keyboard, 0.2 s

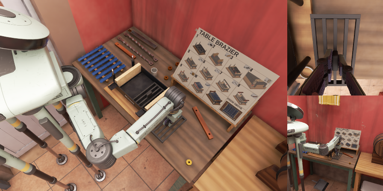R 129 944 439, 0 100 0, 68 0 -73, 12. Base. Camera 1022, 0 84 54, 100 0 0

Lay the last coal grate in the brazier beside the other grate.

> a3 r49 w4 x12
